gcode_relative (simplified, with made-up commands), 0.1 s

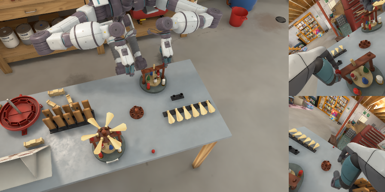R 657 -204 273, 5 -1 -100, 99 -13 5, 21, tips 24 29 134, 25 87 135, 9 54 92. L 618 62 185, 4 -2 -100, -99 13 -4, 7, tips 21 -39 153, 24 -77 155, 9 -55 79. Base. Camera 1475 -479 1299, -50 23 -83, 42 91 0

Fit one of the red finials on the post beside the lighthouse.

T1 G91 G1 X0.0 Y0.0 Z0.0 A0.0 B0.0 C0.0 S21.5
T2 G91 G1 X-0.4 Y-0.9 Z4.8 A0.0 B0.0 C0.0 S9.8
T2 M100 (thumb) 0.0 2.3 0.0
T2 M100 (index) -1.0 -2.6 -0.1
